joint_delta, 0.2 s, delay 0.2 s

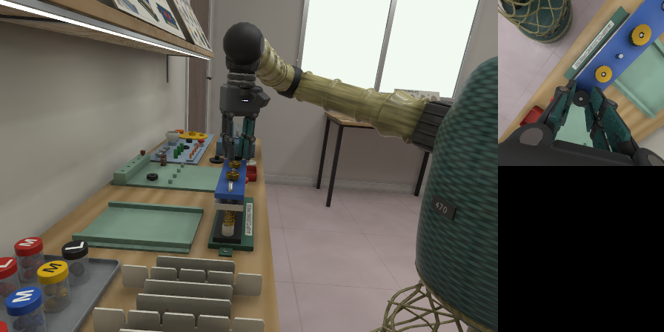R joints 103 54 95 123 -76 -98 -40, 590 -186 138, 0 0 -100, 94 34 0, 27. Torso joints 446. Base. Camera 616 493 315, -8 -95 -30, -100 6 7

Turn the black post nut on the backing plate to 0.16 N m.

R512500485500503507609492 B500500500
